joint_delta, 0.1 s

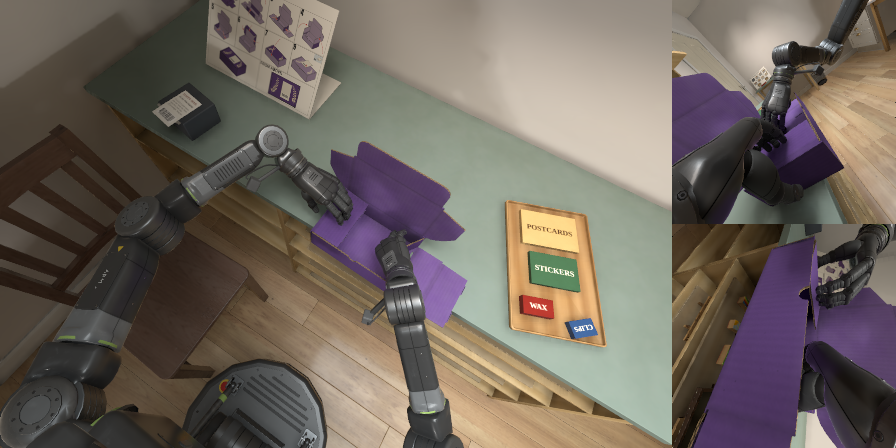R joints 61 24 -44 97 32 -65 -31, 652 -89 826, 62 -25 -75, 41 91 3, 0, tips 14 42 123, 22 55 125, 3 53 124, -12 66 121, -31 79 111. L joints 88 29 -66 53 125 -78 -73, 623 111 871, 0 -36 -93, 2 93 -36, 67, tips 15 -6 125, 21 -87 125, 4 -88 125, -12 -88 122, -27 -90 109. Torso joints 172. Base. Camera 319 -62 1602, 37 18 -91, 54 -84 5

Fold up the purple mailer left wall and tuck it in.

R496499497496502501501500t506519491i499494498m502489493r500500500l500500500 L501499499499499500501491t500493500i500505500m500505500r500505500l500505500 B500500500
